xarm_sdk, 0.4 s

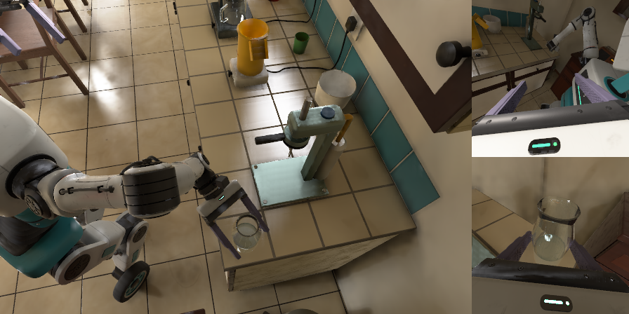R 253 -645 888, -21 -84 -50, -97 25 0, 98. L 311 63 1184, -7 -85 -52, -88 -19 43, 128. Camera 42 -712 1737, 42 25 -87, 55 -84 2
right.set_servo_cartesian([253.2, -645.3, 888.2, 179.8, -60.2, -104.1])
right.set_gripper_position(654)
left.set_servo_cartesian([311.4, 62.6, 1184.2, 139.9, -47.6, -46.0])
left.set_gripper_position(850)

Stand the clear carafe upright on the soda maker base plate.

right.set_servo_cartesian([253.1, -645.4, 888.8, 180.0, -60.2, -104.2])
right.set_gripper_position(446)
